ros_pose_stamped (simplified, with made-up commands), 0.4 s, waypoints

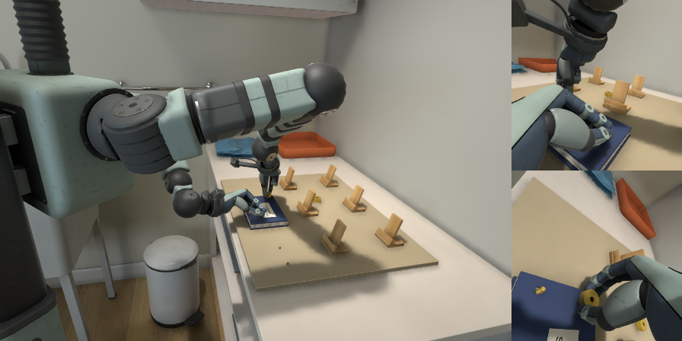R 515 -190 49, 0 0 -100, 96 27 0, 17, tips 12 25 104, 19 53 105, 5 56 105, -9 36 47. L 398 -244 57, 34 -82 -46, -94 -25 -23, 0, tips 12 -33 104, 18 -40 105, 3 -41 105, -10 -42 102. Base. Camera -233 -599 472, 79 48 -38, 53 -85 4
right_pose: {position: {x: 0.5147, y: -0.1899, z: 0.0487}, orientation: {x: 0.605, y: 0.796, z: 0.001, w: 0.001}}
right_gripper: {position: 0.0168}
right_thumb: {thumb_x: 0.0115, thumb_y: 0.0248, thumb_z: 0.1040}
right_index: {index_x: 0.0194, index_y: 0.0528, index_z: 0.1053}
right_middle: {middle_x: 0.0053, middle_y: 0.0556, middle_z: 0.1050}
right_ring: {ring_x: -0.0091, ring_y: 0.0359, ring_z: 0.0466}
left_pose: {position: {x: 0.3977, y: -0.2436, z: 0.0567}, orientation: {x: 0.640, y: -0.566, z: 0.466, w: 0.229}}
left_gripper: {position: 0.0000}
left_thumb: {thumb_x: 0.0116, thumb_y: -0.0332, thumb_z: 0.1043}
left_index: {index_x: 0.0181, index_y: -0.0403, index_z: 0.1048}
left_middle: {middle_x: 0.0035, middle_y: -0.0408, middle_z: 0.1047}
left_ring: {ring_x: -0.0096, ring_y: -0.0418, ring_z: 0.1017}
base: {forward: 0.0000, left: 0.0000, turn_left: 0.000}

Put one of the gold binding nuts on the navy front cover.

right_pose: {position: {x: 0.5168, y: -0.1910, z: 0.0479}, orientation: {x: 0.847, y: 0.531, z: -0.001, w: -0.002}}
right_gripper: {position: 0.0015}
right_thumb: {thumb_x: 0.0136, thumb_y: 0.0380, thumb_z: 0.1002}
right_index: {index_x: 0.0190, index_y: 0.0447, index_z: 0.1027}
right_middle: {middle_x: 0.0051, middle_y: 0.0483, middle_z: 0.1025}
right_ring: {ring_x: -0.0086, ring_y: 0.0354, ring_z: 0.0470}
left_pose: {position: {x: 0.3969, y: -0.2433, z: 0.0505}, orientation: {x: 0.639, y: -0.569, z: 0.464, w: 0.230}}
left_thumb: {thumb_x: 0.0133, thumb_y: -0.0384, thumb_z: 0.1036}
left_index: {index_x: 0.0175, index_y: -0.0396, index_z: 0.1046}
left_middle: {middle_x: 0.0036, middle_y: -0.0397, middle_z: 0.1046}
left_ring: {ring_x: -0.0103, ring_y: -0.0428, ring_z: 0.1023}
base: {forward: 0.0003, left: 0.0000, turn_left: 0.000}
